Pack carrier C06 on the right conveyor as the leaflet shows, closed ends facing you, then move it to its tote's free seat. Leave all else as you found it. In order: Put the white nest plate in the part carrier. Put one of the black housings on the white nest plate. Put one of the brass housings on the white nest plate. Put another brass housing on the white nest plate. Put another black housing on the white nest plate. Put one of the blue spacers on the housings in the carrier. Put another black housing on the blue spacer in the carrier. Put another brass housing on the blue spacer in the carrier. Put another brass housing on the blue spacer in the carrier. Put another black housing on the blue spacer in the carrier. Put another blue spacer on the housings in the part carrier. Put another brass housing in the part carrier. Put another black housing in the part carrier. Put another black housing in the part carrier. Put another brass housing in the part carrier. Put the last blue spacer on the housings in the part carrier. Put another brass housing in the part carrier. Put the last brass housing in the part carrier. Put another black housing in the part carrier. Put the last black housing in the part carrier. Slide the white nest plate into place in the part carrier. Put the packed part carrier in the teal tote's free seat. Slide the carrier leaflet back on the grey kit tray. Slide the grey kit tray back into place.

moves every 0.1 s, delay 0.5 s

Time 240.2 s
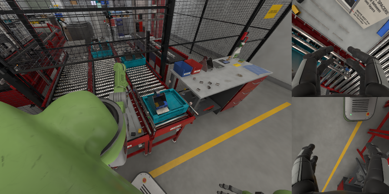C545 R608670245500600500427500568126t518426647i518574647m482574647r482426647e544635212 L449657424500600500414500552035t518525647i518475647m482475647r482525647e460602349 E543546

B522541500
B517532500
B511521500
hold
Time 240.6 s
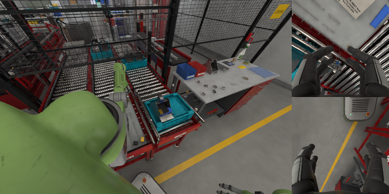C546 R608670244500600500427500568126t518426647i518574647m482574647r482426647e546635207 L450658424500600500414500552035t518525647i518475647m482475647r482525647e462602344 E543546

hold
hold
hold
hold
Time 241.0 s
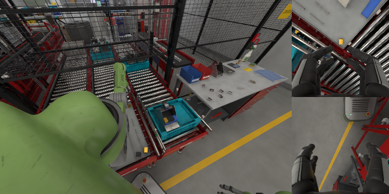C546 R608670243500600499427500568126t518426647i518574647m482574647r482426647e546635207 L450658422500600500414500552035t518525647i518475647m482475647r482525647e462603343 E543546

hold
hold
hold
L500497497
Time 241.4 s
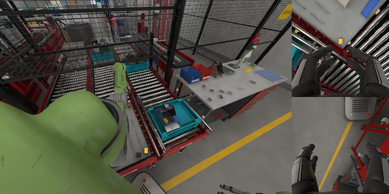C545 R608670244500600500427500568126t518426647i518574647m482574647r482426647e544635211 L450657424500600500414500552035t518525647i518475647m482475647r482525647e461603348 E543546

hold
L501498497
R500503499 L500502498
R500508500e501508500 L500508499e500507501
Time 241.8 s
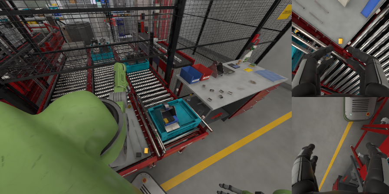C546 R608670244500600500427500568126t518426647i518574647m482574647r482426647e545635210 L450658424500600500414500552035t518525647i518475647m482475647r482525647e461602347 E543546

R499514500e500515500 L500514500e500514501
R500519499e500520500 L500519499e500519501
R500524498e500523500 L500523498e500522500
R500524498e500523500 L500523498e500522500
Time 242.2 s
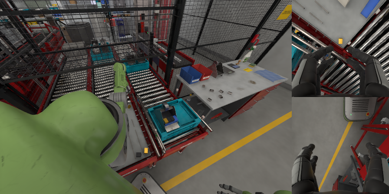C545 R608670244500600500427500568126t518426647i518574647m482574647r482426647e544635211 L450658424500600500414500552035t518525647i518475647m482475647r482525647e461603348 E543546

R500522498e500522500 L500521498e500521501
R500521498e501522500 L500519498e500521501
R500522499e501522500 L500520498e500522501
R500522499e501522500 L500520499e500522501
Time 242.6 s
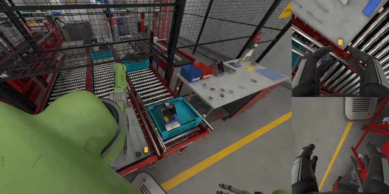C546 R608671244500600500427500568126t518426647i518574647m482574647r482426647e545634210 L450659424500600500414500552035t518525647i518475647m482475647r482525647e461601347 E543546

R500522499e501522500 L500521499e500522501
R501521499e501521500 L500520498e500521501
R500521498e501521500 L500520498e500520500
R500520498e500521500 L500519499e500520501
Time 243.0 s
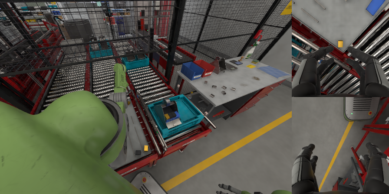C546 R608671244500600500427500568126t518426647i518574647m482574647r482426647e544636210 L450659424500600500414500552035t518525647i518475647m482475647r482525647e461603347 E543546

R500520499e501521500 L500519498e500521501
R500520499e501520500 L500519498e500520501
R500519499e501519500 L500518499e500519501
R500514499e501516500 L500513499e500517501
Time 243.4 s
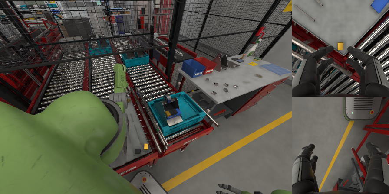C546 R608672244500600500427500568126t518426647i518574647m482574647r482426647e544635210 L450659424500600500414500552035t518525647i518475647m482475647r482525647e461602347 E543546

R500508499e501511501 L500507498e500512501
Re501505500
R500501498
hold
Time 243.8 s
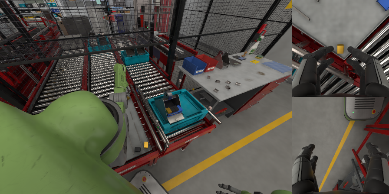C546 R608672244500600500427500568126t518426647i518574647m482574647r482426647e544635210 L450659424500600500414500552035t518525647i518475647m482475647r482525647e461602347 E543546

hold
hold
L500507499
L500514499500499500500
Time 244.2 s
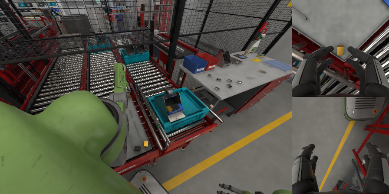C546 R608670244500600500427500568126t518426647i518574647m482574647r482426647e545636210 L449658423500600500414500552035t518525647i518475647m482475647r482525647e461603347 E543546

L500513498
L500509498
L500505498
hold
L500499499
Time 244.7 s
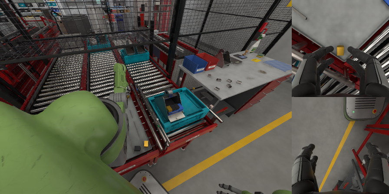C546 R608671244500600500427500568126t518426647i518574647m482574647r482426647e545636211 L449660424500600500414500552035t518525647i518475647m482475647r482525647e461604347 E543546

hold
hold
L500506499500501500500
L500514499500502500500
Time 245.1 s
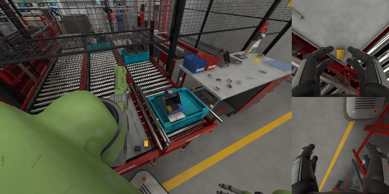C546 R608671244500600500427500568126t518426647i518574647m482574647r482426647e545636210 L449664423500600500414500551035t518525647i518475647m482475647r482525647e461605347 E543546

L500519499
L499519499
L499514499501500500500
L500508499
L500503498
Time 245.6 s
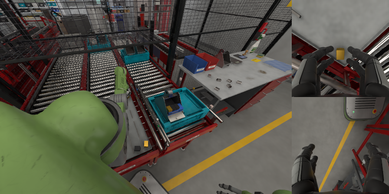C546 R608671245500600500427500568126t518426647i518574647m482574647r482426647e545636211 L449667424500600500414500552035t518525647i518475647m482475647r482525647e461605347 E543546

hold
hold
L500499499t500497500i500503500m500503500r500497500
Lt500492500i500509500m500509500r500491500
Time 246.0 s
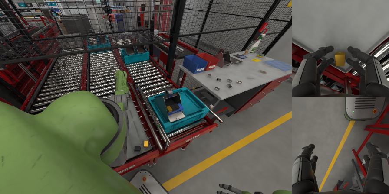C546 R608671244500600500427500568126t518426647i518574647m482574647r482426647e545636210 L449674424500600500415500552035t518525647i518475647m482475647r482525647e461607348 E543546

Lt500499499i500503499m500503499r500497499
Lt500495499i500508498m500508498r500492498
Lt500492497i500512495m500513495r500487495
Lt500489497i500515495m500517494r500483494
Lt500492497
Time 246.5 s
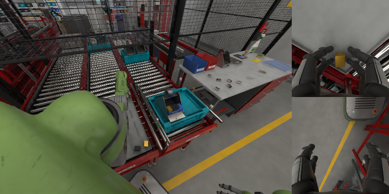C546 R608671244500600500427500568126t518426647i518574647m482574647r482426647e545636211 L449675424500600500415500552034t518525647i518475647m482475647r482525647e461608347 E543546

hold
Li500502499
hold
hold
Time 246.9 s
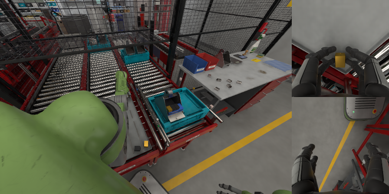C546 R608671244500600500427500568126t518426647i518574647m482574647r482426647e545636210 L449675424500600500415500552018t518518645i518484645m482480646r482520646e461608347 E543546

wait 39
L500497498
L500490498
L500484498
L500481495
L500481490500499500500
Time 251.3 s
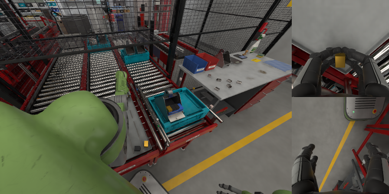C546 R608671244500600500427500568126t518426647i518574647m482574647r482426647e545636210 L449675424500600500415500552000t518510643i518495641m482480646r482520646e461608347 E543546

L500483478500496501500
L500485468500493501500
L501491463499492500500
L501497463499493499500
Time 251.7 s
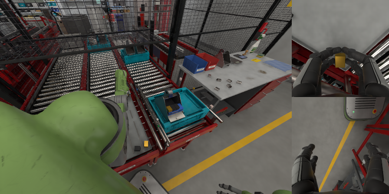C546 R608671244500600500427500568126t518426647i518574647m482574647r482426647e545636210 L449670423500600500415500552000t518510643i518495641m482480646r482520646e461608347 E543546

L501502466499495499500
L501504472499497499500
L500505482
L500506491498499500500
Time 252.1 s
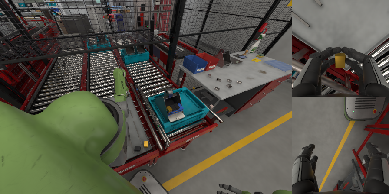C546 R608671244500600500427500568126t518426647i518574647m482574647r482426647e545636210 L449664413499600501411498546000t518510643i518495641m482480646r482520646e462613339 E543546

L500505496
hold
hold
hold
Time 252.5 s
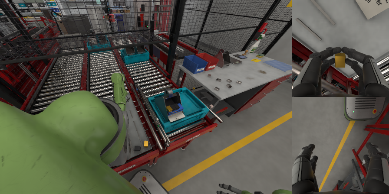C546 R608671245500600500427500568126t518426647i518574647m482574647r482426647e545636211 L450665400500600501408500540000t518510643i518495641m482480646r482520646e463620327 E543546

hold
hold
hold
hold
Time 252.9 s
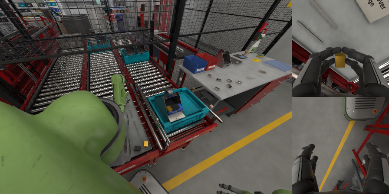C546 R608671245500600500427500568126t518426647i518574647m482574647r482426647e545636211 L450666399500600500408500539000t518510643i518495641m482480646r482520646e463622325 E543546

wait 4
L500506499499501501500
L500514500498501502500
L500516500498501501500
L500514499
L500510498
L500505498i500499500
L500501499t500504501i500495502m500511496r500489496
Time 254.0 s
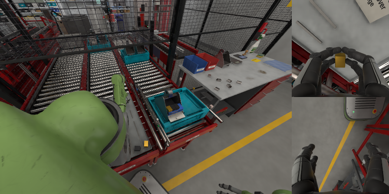C546 R608671245500600500427500568126t518426647i518574647m482574647r482426647e545636211 L450668399499600499408500540000t518510643i518495641m482480646r482520646e463622326 E543546

Lt500510503i500486504m500502499r500499499
Lt500514504i500481506m500495501r500505501
Li500484504m500494501r500506501
Lm500494501r500505501
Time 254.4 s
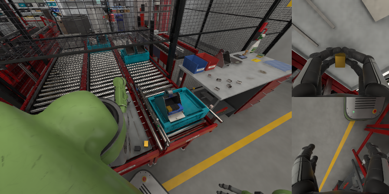C546 R608671245500600500427500568126t518426647i518574647m482574647r482426647e545636211 L449674399499600497409500541000t518510643i518495641m482480646r482520646e463624326 E543546

Lm500497500r500503500
Lt500501500r500501500
L500498499
L500491499
